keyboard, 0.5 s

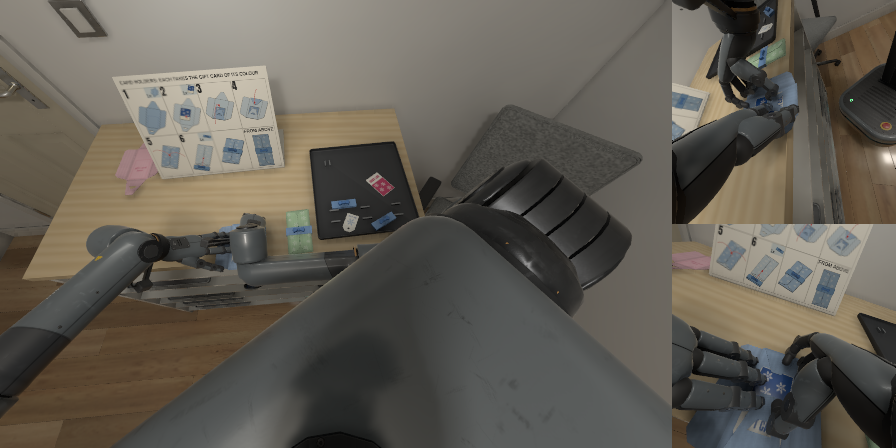R -268 662 289, -34 94 -8, 1 8 100, 33, tips 17 13 111, 27 81 112, 6 44 75, -13 40 66. L -383 655 203, -21 97 -12, -78 -24 -58, 48, tips 71 -87 87, 34 -146 93, 6 -157 96, -22 -148 93. Base. Camera 1529, 0 89 45, 100 0 0

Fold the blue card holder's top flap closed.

L> d2 s14 x1
